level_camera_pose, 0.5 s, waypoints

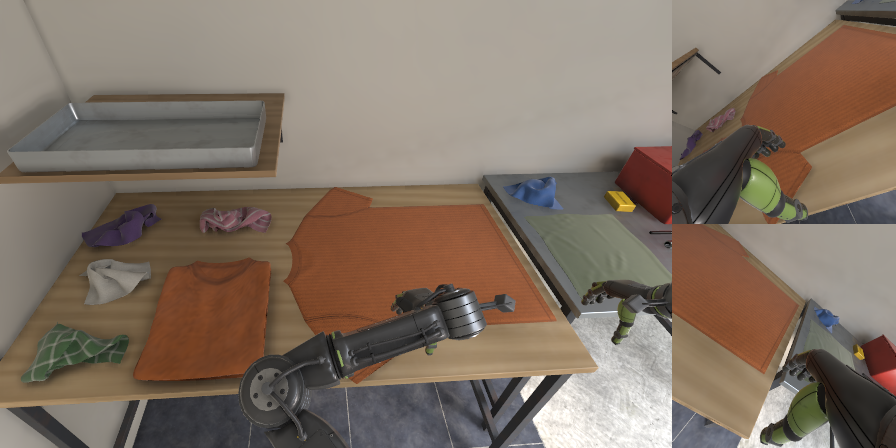R 592 655 464, 0 100 -1, -6 1 100, 84, tips 15 -2 125, 21 96 126, 4 98 126, -12 97 122, -27 96 106. L 185 650 434, 0 100 0, 22 0 -98, 85, tips 15 2 125, 21 -96 126, 4 -99 126, -12 -97 122, -27 -96 106. Base. Camera 777, 1 65 76, 100 -1 0
R648664366500600499494501600084t500500500i500500500m500500500r500500500l500500500 L546662358500600500522500402085t500500500i500500500m500500500r500500500l500500500 B500500500

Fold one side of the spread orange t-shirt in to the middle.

R643674375500600500494500600073t500504500i500494500m500491500r500492500l500495503 L535673357500600500534500406073t500496500i500506500m500509500r500508500l500505503
